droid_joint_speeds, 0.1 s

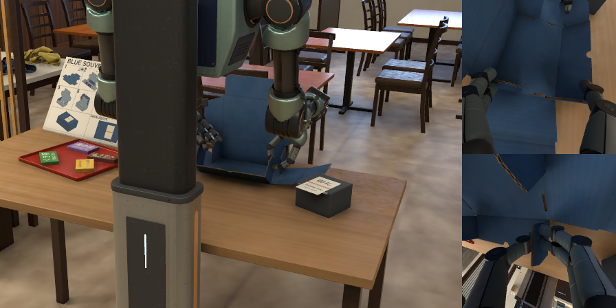R joints 14 -3 76 23 -111 101, 410 -123 63, -35 40 -85, -16 -91 -37, 0, tips 0 -9 145, 12 7 146, -12 7 145. L joints 7 6 84 50 -92 13, 450 111 85, -1 -70 -72, -98 -15 16, 122, tips 0 69 145, 12 -69 146, -12 -70 146. Torso joints 840. Base. Camera -1281 -653 715, 88 35 -33, 38 -92 3

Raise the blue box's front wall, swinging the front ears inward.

[0.01, 0.01, -0.02, 0.01, 0.01, -0.01, 1.00, 0.000, 0.000, 0.000, 0.000, 0.000, 0.000, 0.000, 0.000, 0.000, -0.01, 0.00, 0.01, 0.00, 0.00, 0.00, 0.06, 0.000, 0.000, 0.000, 0.000, 0.000, 0.000, 0.000, 0.000, 0.000, 0.000, 0.000, 0.000, 0.00]
